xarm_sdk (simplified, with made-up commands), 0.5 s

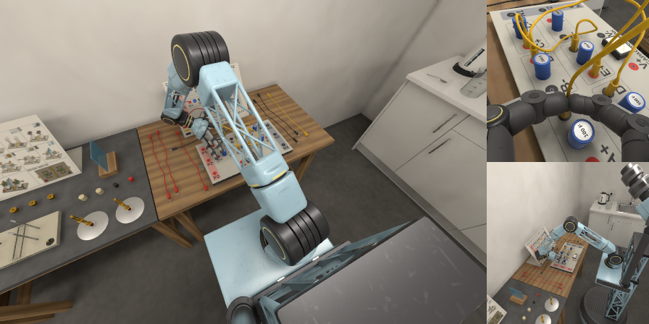R 635 -14 64, -44 -75 -50, -88 48 6, 0, tips 0 -12 158, 30 125 157, 0 9 160, -30 126 155. Base. Camera 3 173 789, 51 -24 -83, -43 -90 0
arm.set_servo_cartesian([635.2, -14.0, 64.1, 173.2, -59.9, -112.8])
arm.set_gripper_position(0)
arm.move_thumb(0.0, -11.6, 157.9)
arm.move_index(30.3, 125.0, 156.7)
arm.move_middle(0.0, 9.0, 159.5)
arm.move_ring(-30.3, 126.0, 155.5)
base.move(0.0, 0.0, 0.0)

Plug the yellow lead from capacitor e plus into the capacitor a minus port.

arm.set_servo_cartesian([634.4, -14.7, 55.1, 172.7, -59.6, -112.4])
arm.move_thumb(0.0, -4.1, 153.1)
arm.move_index(30.3, 127.7, 153.8)
arm.move_middle(0.0, -2.1, 153.6)
arm.move_ring(-30.3, 126.3, 155.2)
